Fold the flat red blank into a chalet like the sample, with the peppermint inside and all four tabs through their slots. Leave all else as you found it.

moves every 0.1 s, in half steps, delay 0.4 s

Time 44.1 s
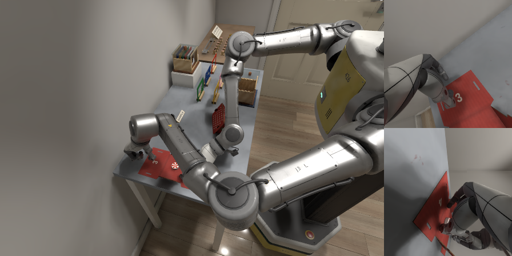C548 R488666347427564525466498406031t513517634i516580635m507547579r489544570e545587433 L448665360524597492592475469016t516472623i518426624m507453580r489457571e522605292

L512498497
L508494497i499501500
L506488498
L506480498
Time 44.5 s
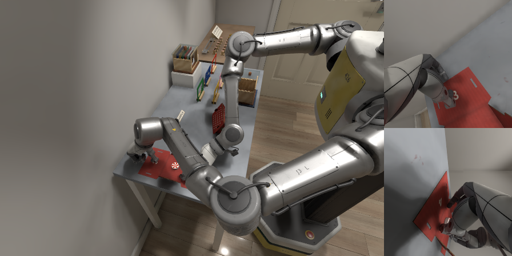C548 R488666348427564525466498406031t513517634i516580635m507547579r489544570e545587433 L450667360522597493592477469016t516472623i518427623m507453580r489457571e522605289

L508470497i500505499
L511462498i501506498
L516456495i501507498
L517458494
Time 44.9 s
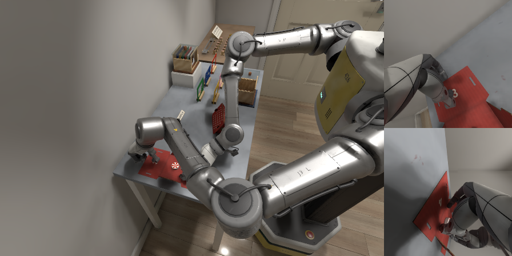C548 R488666347427564525466498406031t513517634i516580635m507547579r489544570e545587433 L451666359522597493592476469018t516472623i517423625m507453580r489457571e523605288

L500482500i501508498
L479510508
L474530512
L482538509i500499501
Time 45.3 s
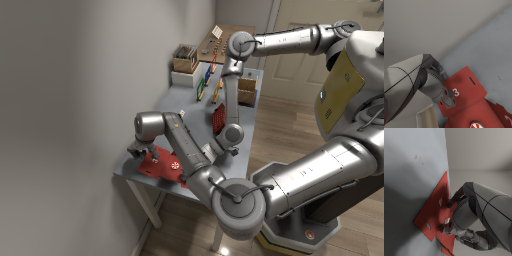C548 R489666347427564525466498406031t513517634i516580635m507547579r489544570e545587433 L453659359522597493592477469018t516472622i517423624m507453580r489457571e523601286

L489542505i500497501
L494538502e496516517
L509522499i499498500
L520504494500500500500
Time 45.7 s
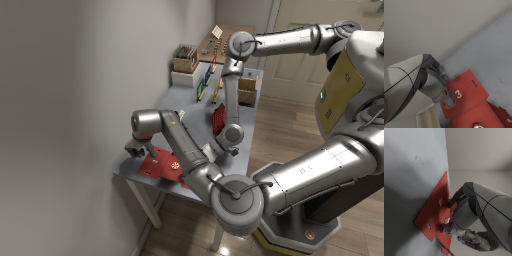C548 R489666347427564525466498406031t513517634i516580635m507547579r489544570e545588433 L450659360523597492592476469014t516472622i518430623m507453580r489457571e522602289

L517488494498500497500
L508478497496500490500
L506466501495500484500
L507458500493500481500
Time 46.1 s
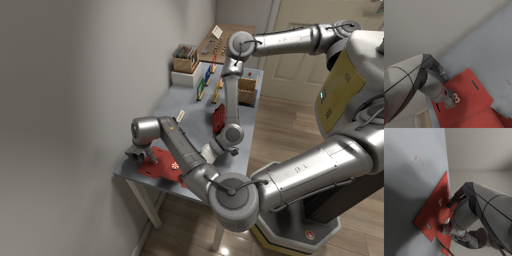C548 R489666347427564525466498406031t513517634i516580635m507547579r489544570e545587433 L449667360523597492592476469016t516472623i518427624m507453580r489457571e522605291

L511452498493500478500
L515452498492500477500
L521454496492500479500
L526458493494500483500i500501500
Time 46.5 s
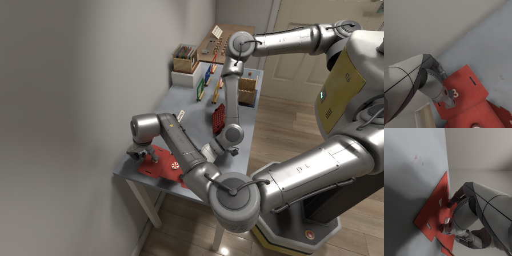C548 R489666347427564525466498406031t513517634i516580635m507547579r489544570e545587433 L452663359529595490590469470016t516472623i517426624m507453580r489457571e521602291

L533464489495500489500
L539472487498500494500
L542488488500500500500
L542502488500500504500e515498460
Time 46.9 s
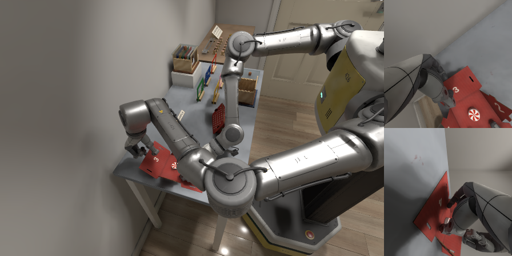C548 R489666347427564525466498406031t513517634i516580635m507547579r489544570e545587433 L455653358543589485584454471016t516472623i517426624m507453580r489457571e519595296

L528506492
hold
hold
hold
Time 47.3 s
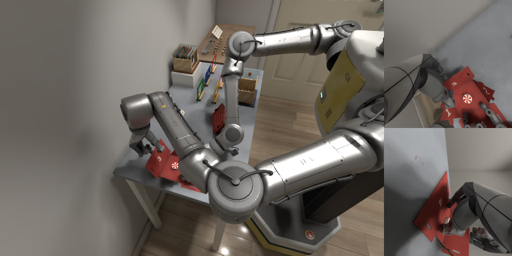C548 R489666347427564525466498406031t513517634i516580635m507547579r489544570e545587433 L463648355547587484582450472016t516472623i517426624m507453580r489457571e520593290

hold
L503500501503500508500t500498500
L504504500505500516500t501494500
L503506498507500519500
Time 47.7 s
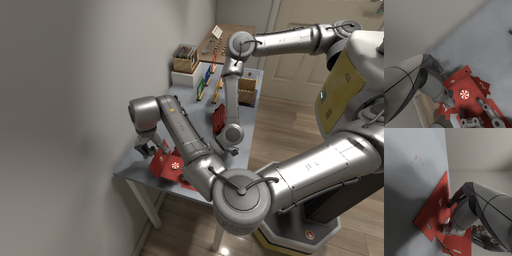C548 R489666347427564525466498406031t513517634i516580635m507547579r489544570e545587433 L466649354546587484583451472016t516472623i517426624m507453580r489457571e522592287

L505506497506500517500t501494500
L503506498506500517500t501494500
L505506497506498517500t501494500
L506502498504500514500t501494500
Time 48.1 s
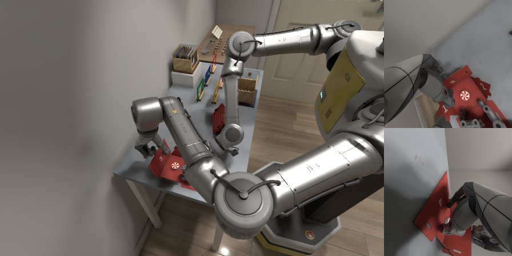C548 R489666347427564525466498406031t513517634i516580635m507547579r489544570e545587433 L466649354541590486585456471014t516470623i517426624m507453580r489457571e523593284

L511500498504500510500t501494500
L511500498503500508500t501494500
L512500500503500508500t500499499i500502499
L509500499503500508500t500498498i501505498m500500498r500500499
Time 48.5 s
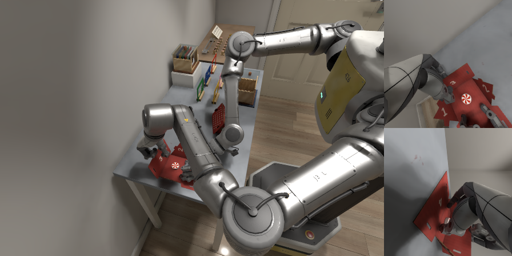C548 R489666347427564525466498406031t513517634i516580635m507547579r489544570e545587433 L466651354529595490590469470006t518462623i517426624m507453580r489457571e526595278

L509500499503500508500t500496498i501507498m500500496r500500497
L511500498503500508500t500494498i501507498r500500497
L511500498503500508500t500495498i501506498m500500497r500500497
L511500498503500508500t500496499i501505499m500500497r500500497
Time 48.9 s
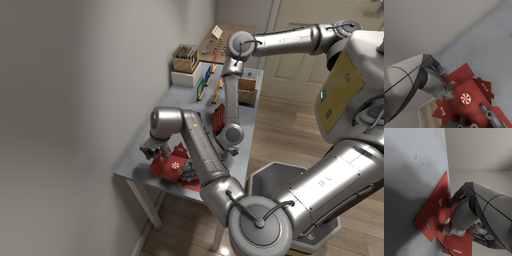C548 R489666347427564525466498406031t513517634i516580635m507547579r489544570e545588433 L468651353523597492592476469000t519456622i517426624m507453580r489457571e528596274

L509500499503500508500t500497499m500500497r500500497
L506500498t500497500i501504500m500500497r500500497
Lt500497499i500504499m500500497r500499497
Lt500496499m500500497r500499497
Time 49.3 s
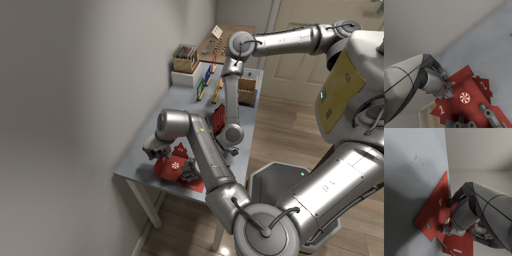C548 R489666347427564525466498406031t513517634i516580635m507547579r489544570e545587433 L469651353517598494593482469000t520451620i519433621m507453576r489457568e530597271

Lt500496499i500504499m500500497r500499497
Lt500496499m500499497r500499498
L504502500t500496499i501505499
L508504497t500495498i501505498m500499499r500498499
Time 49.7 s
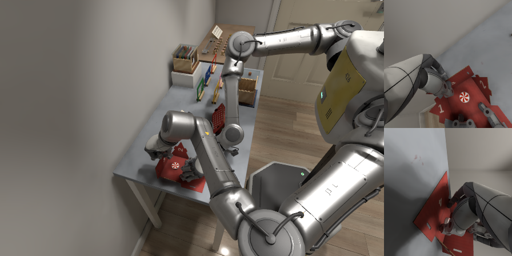C548 R489666347427564525466498406031t513517634i516580635m507547579r489544570e545588433 L470651353513599495594486469000t520450620i519435622m507453572r489456564e532598269

L511504498t500495498
R501506502 L511504498t500495498
R499492498 Lt500495498
R496476490501500502500 L504504500
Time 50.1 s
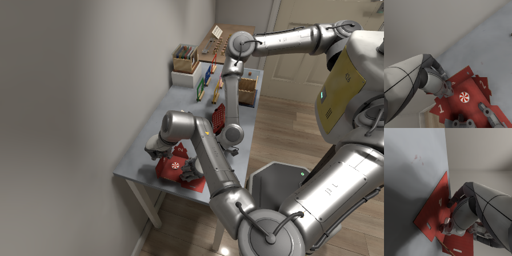C548 R489666347427564525466498406031t513517634i516580635m507547579r489544570e545588433 L470651353513599495594486469000t520450621i519435622m507452568r489455561e532598269

R495466465504498507500
R497470443506498513500t500501500i500501500m500500501r500500502e505486437
R494476435507498515500e506504432
R485478446508498512500e508530460
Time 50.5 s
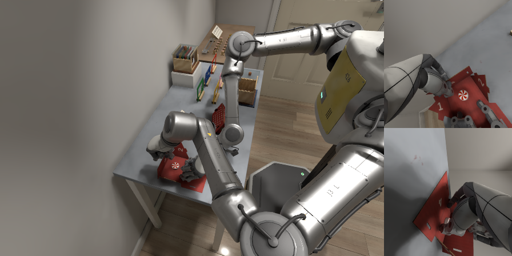C548 R489666347427564525466498406031t513517634i516581635m507547579r489544570e545587433 L472652352513599496594486469000t520450621i519435622m507452568r489453560e533598268

R468486475504498507500m500500501e504554495
R454494503e502558515
R458498520e502552529
R473498524
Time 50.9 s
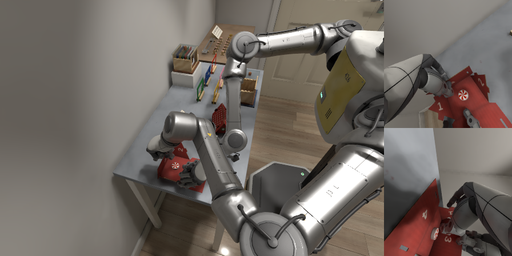C548 R487660337423558526468499405031t513518634i516583635m507547580r489544571e546585423 L472652352513599496594486468000t520450621i519435622m507452568r489453560e533598268

R491500527
R503496527
R512498526
R512498526
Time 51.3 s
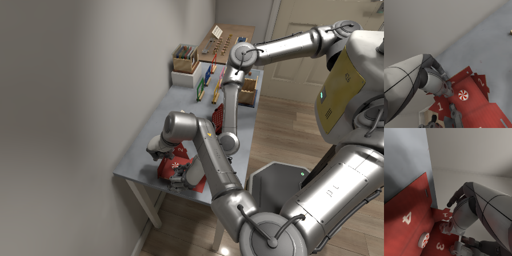C548 R478658335421555527468501405031t513518634i516583635m507547580r489544572e546594424 L472652352513599495594486469000t520450621i519435622m507452568r489453560e533598268

hold
R503498508
hold
hold
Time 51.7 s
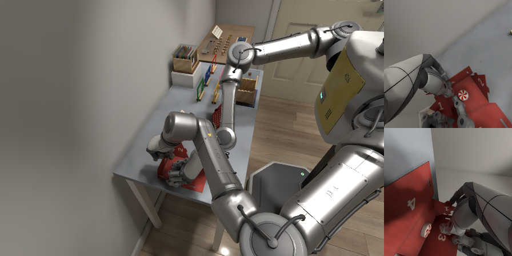C548 R478658340421555526468500405031t513518634i516583635m507547580r489544572e546595430 L472652352513599496594486469000t520450621i519435622m507452568r489453560e533598268

hold
hold
L504504500
R502498503 L509504499
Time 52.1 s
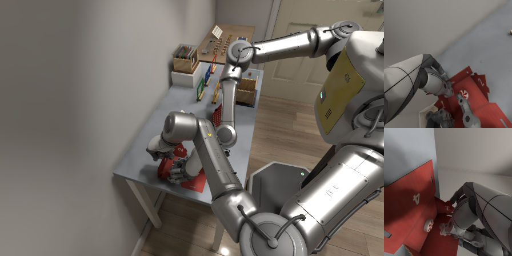C548 R478658342421555527468500405031t513518634i516583635m507547580r489544572e546595432 L472652352513599496594486469000t520450621i519435622m507452568r489453560e533598268

L511506498
L511506498
L509506499t501493497i501504499
hold
L504504500
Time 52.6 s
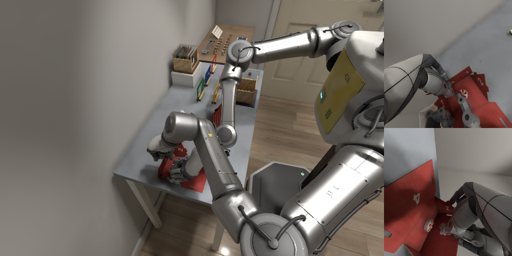C548 R478658343421555527468500405031t513518634i516583635m507547580r489544572e546595432 L472652352513599495594486469000t520450621i519435622m507452568r489453560e533598267

hold
hold
hold
hold
R503498501
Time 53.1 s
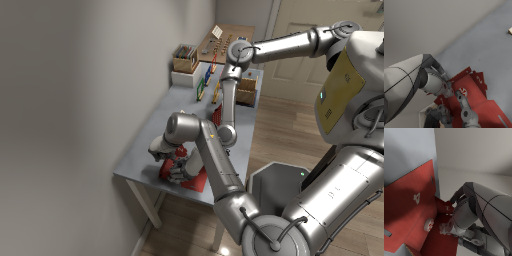C548 R478658343421555527468500405031t513518634i516583635m507547580r489544572e546595432 L473652351513599495594486469000t520451621i519435622m507452568r489453560e533598267

R504498500
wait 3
R512498490 L507504500
R527498478 L511506498
R546498480500498500500e502498492
R561498495500494500500e499494506
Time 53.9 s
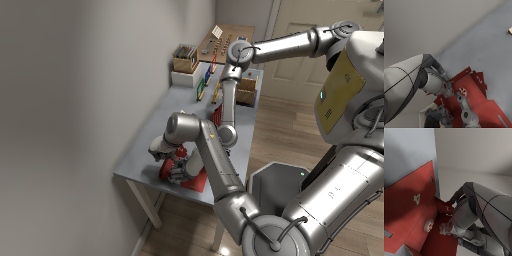C548 R479658342421555527468500405031t513518634i516583635m507547580r489544572e546595432 L473652351513599495594486469000t520451621i519435622m507452568r489453560e533598266

R557498526501488502500e498494542
R546500554500482500500e498494572
R536502572500480500500e503492595
R534502576500478500500e509496601
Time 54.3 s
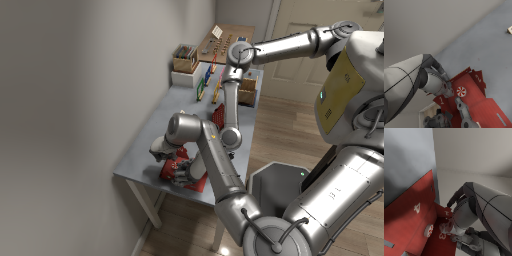C548 R484658339421555526469500405031t513518634i516583635m507547580r489544572e546595430 L474652351513599496594487469000t520451621i519434622m507452568r489453560e534598266

R527502573500478500500e513496596
R515502569499482498500e517498586
R489502554499488498500e514500560 Li500504500
R464500537500494500500
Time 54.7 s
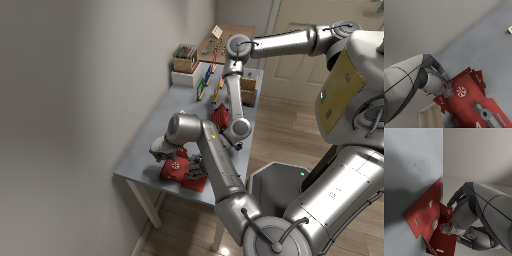C548 R494658347418554517480500402031t513518634i516583635m507547580r489544572e546594444 L474652351513599495594487469000t520451621i519434622m507452568r489453560e534598266

R455500519
R461498506
R476498492
R488498481
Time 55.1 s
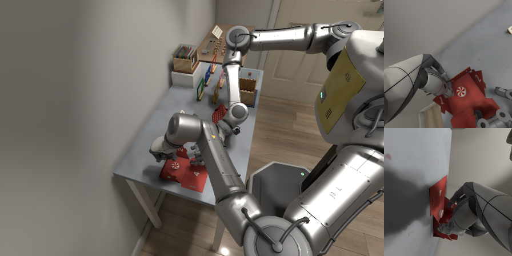C548 R496658360416554505493499400031t513518634i516583635m507547580r489544572e549593461 L474652351513599495594487469000t520451621i519434622m507452568r489453560e534598266

R492496477
R495496477
R498498485
hold
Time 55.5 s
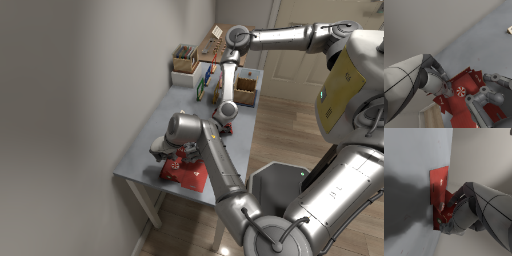C548 R488659362416554505494500400031t513518634i516583635m507547580r489544572e549593462 L474652351513599496594487468000t520451621i519434622m507452568r489453560e534598266

hold
hold
L504504500
hold
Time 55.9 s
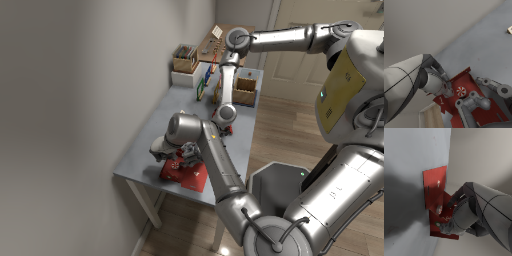C548 R487658357416554505494500400031t513518634i516583635m507547580r489544572e548594457 L474652351513599496594487468000t520451621i519434622m507452568r489453560e534598266

L507506500t502492496
L509506499
L511506498
L511508498
hold
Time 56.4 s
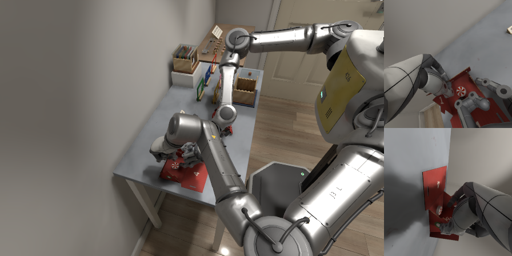C548 R487658357416554505494500400031t513518634i516583635m507547580r489544572e548594457 L475652351513599496594487468000t520451621i519434622m507452568r489453560e534598266

hold
hold
R517498501 L506506498
R533496500e499490503 L511508498
